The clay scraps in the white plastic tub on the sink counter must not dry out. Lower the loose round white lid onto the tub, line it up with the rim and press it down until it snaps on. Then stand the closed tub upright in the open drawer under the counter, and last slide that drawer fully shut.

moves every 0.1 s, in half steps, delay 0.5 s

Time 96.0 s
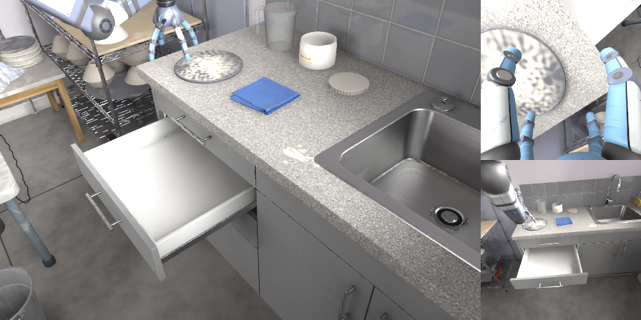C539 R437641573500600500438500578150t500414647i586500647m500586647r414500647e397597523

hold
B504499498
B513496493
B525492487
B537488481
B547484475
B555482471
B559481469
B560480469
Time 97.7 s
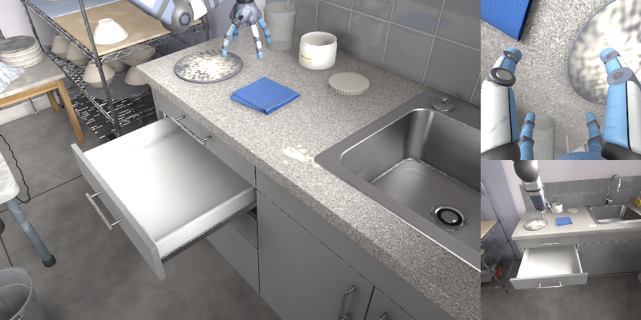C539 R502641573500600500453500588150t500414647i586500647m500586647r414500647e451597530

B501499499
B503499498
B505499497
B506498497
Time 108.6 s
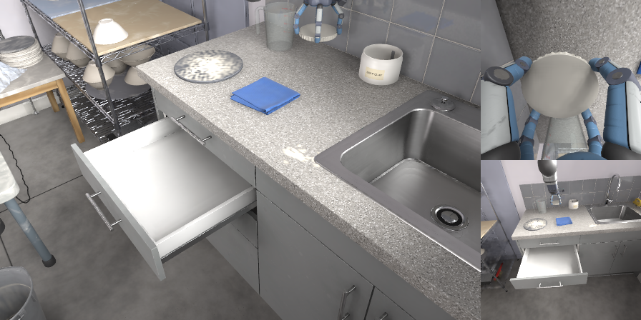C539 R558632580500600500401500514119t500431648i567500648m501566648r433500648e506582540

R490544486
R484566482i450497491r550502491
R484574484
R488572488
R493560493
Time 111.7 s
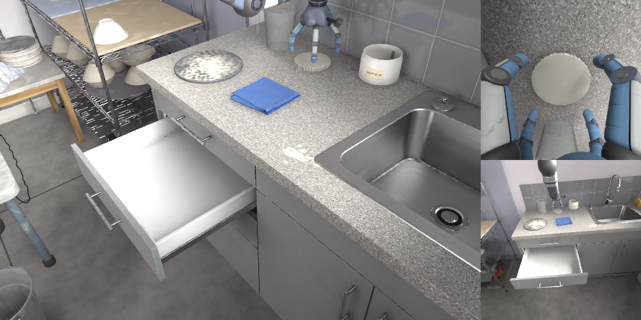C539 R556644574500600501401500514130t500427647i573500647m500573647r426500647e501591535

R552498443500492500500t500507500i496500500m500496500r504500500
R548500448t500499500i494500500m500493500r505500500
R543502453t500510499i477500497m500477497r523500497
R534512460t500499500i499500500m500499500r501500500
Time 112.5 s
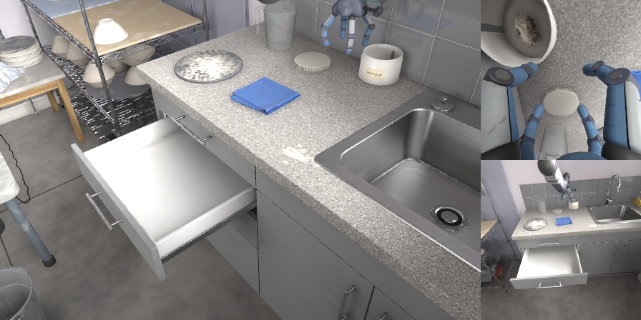C539 R577631551499600500400499504097t500441647i555500647m500554646r445500647e516579526

R484542498500502500500
R478526497500506500500
R474514496500508500500
R477508495500506500500
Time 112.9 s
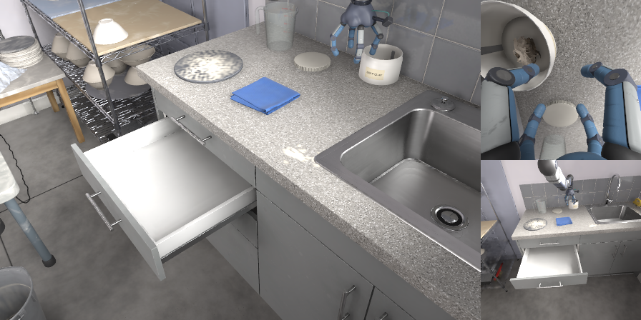C539 R582638545500600500400500503091t500446647i553500647m500553646r447500647e519576523

R482504498500504500500
R490500499
R496500499
hold
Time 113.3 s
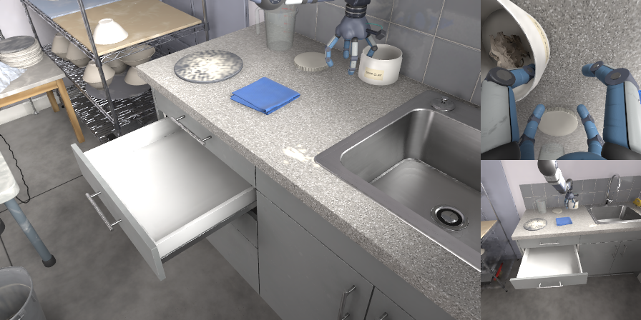C539 R578645544500600500400500506093t500445647i555500646m500555646r445500647e516582522

hold
R490500499500506500500
R478500497500510500500
R464502495500514500500
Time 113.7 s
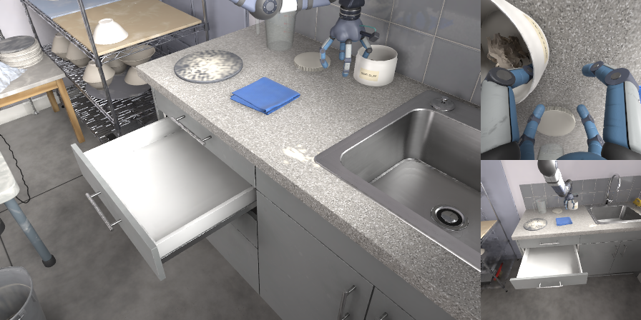C539 R575646544500600500400500509094t500445647i555500646m500555646r445500647e512587521

R462502497500518500500
R458502496500520500500
R460502495500520500500
R462502495500518502500
R466502497500514502500
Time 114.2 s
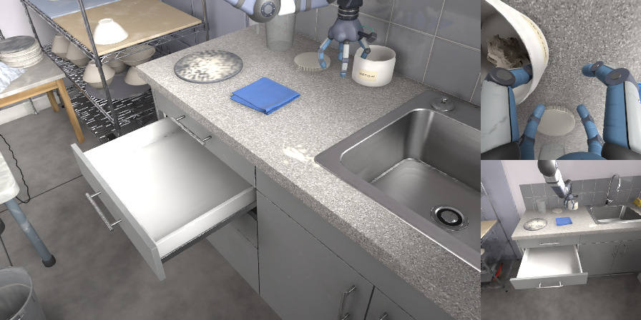C539 R572646543500600500401500512094t500445647i555500646m500555646r445500647e510590520

R474500498500512500500
R480502497500508500500
R490500499500504502500
R498500500
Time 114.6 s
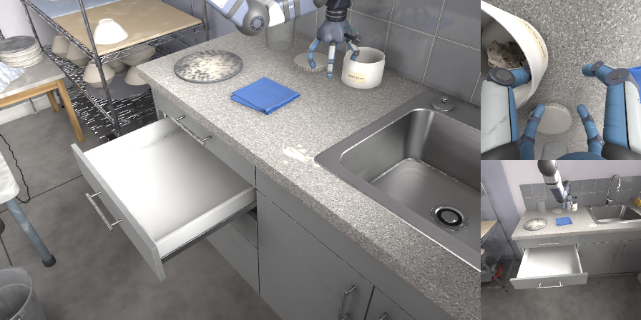C539 R564646542501600501404501526094t500445647i555500646m500555646r445500647e502598518

hold
hold
R513486506t500499500i502500500m500502500r498500500
R529470512t500495500i506500500m500506500r494500500
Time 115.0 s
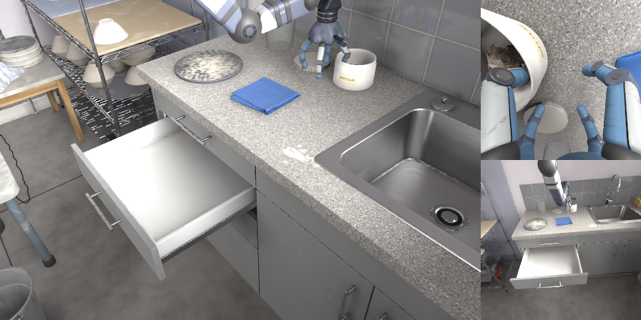C539 R558647542501600501406500535094t500445647i555500646m500555646r445500647e498602517

R541454522t500492500i509500500m500509500r491500500
R545448528t500489500i511500500m500511500r489500500
R541448536500496500500t500489500i511500500m500511500r489500500
R529458538500494500500t500489500i512500500m500512500r489500500
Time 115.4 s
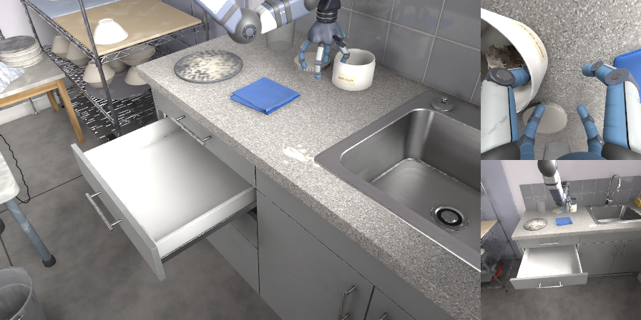C539 R557647542500600500407500536094t500445647i555500646m500555646r445500647e498602517

R503474549500490498500t500488500i512500500m500512500r488500500
R482486560500488498500t500490500i512500500m500512500r488500500
R465498566500486500500t500492500
R460504567500484500500
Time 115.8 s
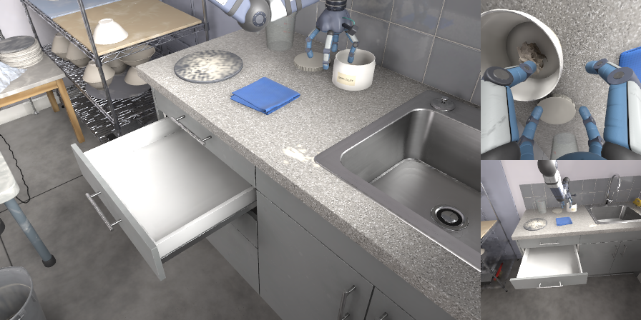C539 R565638546500600500407499536109t500437647i563500647m500563646r437500647e506594521

R459520565500484500500
R462536557500486500500r499500500
R470546542500490500500
R480548530
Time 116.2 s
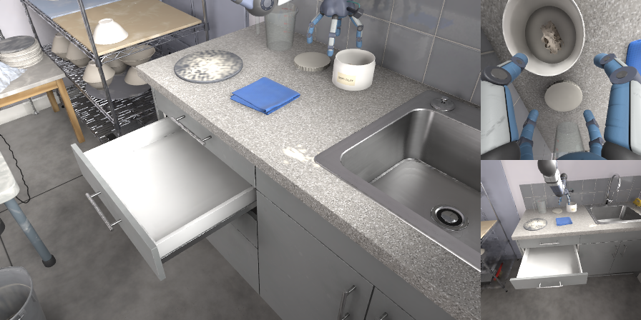C539 R567632557500600500404500529139t500422647i577500647m500577647r423500647e509587528

R488540516502498500500
R491528509
R495514505500500500500
hold
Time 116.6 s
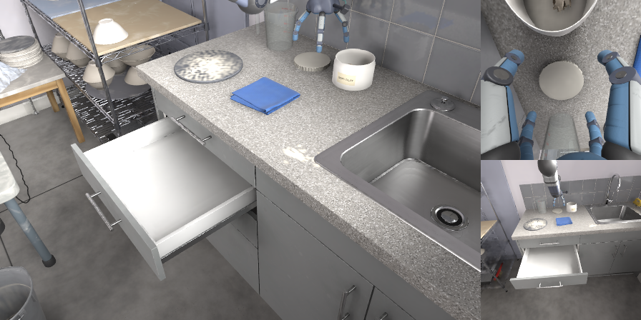C539 R558636570500600500402500518147t500418647i582500647m500582647r418500647e504589534

R502500500
hold
R500502500
R500516502
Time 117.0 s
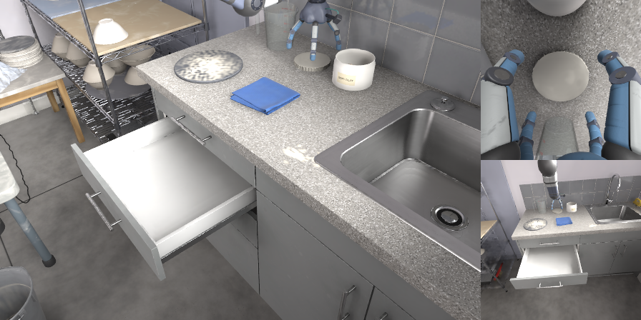C539 R555644575500600500401500515147t500418647i582500647m500582647r418500647e501591536

R500534502t500501500i498500500m500498500r501500500
R500542500t500505500i495500500m500495500r504500500
R500542500i496500500
R500534500r504500500
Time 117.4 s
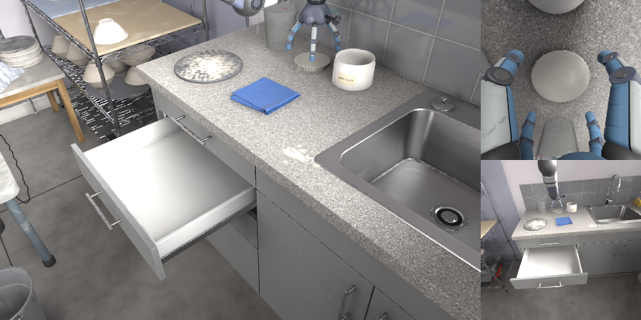C539 R555645575500600500401500516147t500418647i582500647m500582647r418500647e501590536

R500524500t500505501i490500502m500489502r510500502
Rt500498500i500499500m500501500r500500499
Rt500501500i496500501m500497501r503500501
Rt500498499i504500499m500505499r497500499
